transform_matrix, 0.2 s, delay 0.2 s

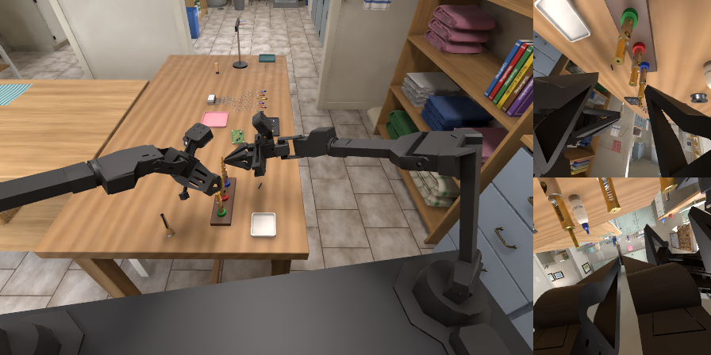R 433 15 168, 15 96 -23, -98 16 6, 4. L 376 62 146, 40 -45 -80, 70 71 -4, 56. Camera -127 -12 649, 70 -10 -71, -14 -99 0
right matrix: -0.096 -0.985 0.145 0.433 -0.223 0.164 0.961 0.015 -0.970 0.060 -0.235 0.168; gripper: 0.004
left matrix: -0.584 0.704 0.404 0.376 0.546 0.709 -0.446 0.062 -0.601 -0.040 -0.799 0.146; gripper: 0.056

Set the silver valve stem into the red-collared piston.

right matrix: -0.052 -0.993 0.103 0.432 -0.221 0.112 0.969 0.022 -0.974 0.028 -0.226 0.153; gripper: 0.000
left matrix: -0.585 0.704 0.403 0.376 0.546 0.709 -0.446 0.062 -0.600 -0.041 -0.799 0.145
